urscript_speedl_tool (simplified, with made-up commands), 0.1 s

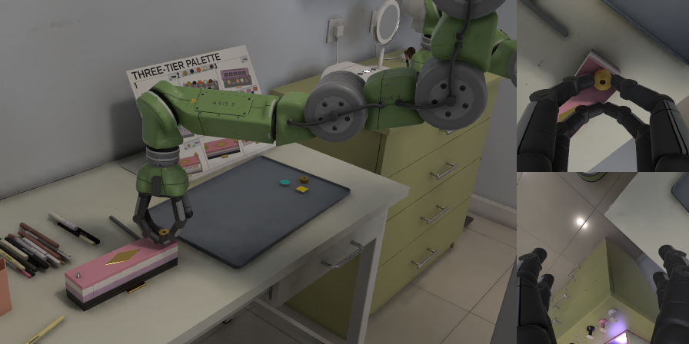R 442 491 1425, 0 100 0, -100 0 -2, 126, tips 18 -74 147, 18 74 147, -18 74 147, -18 -74 147. L -144 622 974, -1 100 -7, 99 0 -14, 16, tips 18 15 147, 18 -17 146, -18 -5 143, -18 7 143. Base. Camera 695, 3 44 90, 100 -6 0

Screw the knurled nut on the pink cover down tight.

right: speedl(in_tool([0.000, 0.000, 0.000, 0.00, 0.00, 0.00]), a=5)
right: rq_move(0)
right: set_thumb([0.000, 0.000, 0.000])
right: set_index([0.000, 0.000, 0.000])
right: set_middle([0.000, 0.000, 0.000])
right: set_ring([0.000, 0.000, 0.000])
left: speedl(in_tool([-0.002, -0.036, -0.002, 0.16, -0.09, 2.13]), a=5)
left: rq_move(253)
left: set_thumb([0.000, 0.023, 0.005])
left: set_index([0.000, -0.020, 0.020])
left: set_middle([0.000, -0.031, 0.011])
left: set_ring([0.000, 0.019, 0.011])
set_base([0.000, 0.000, 0.00])
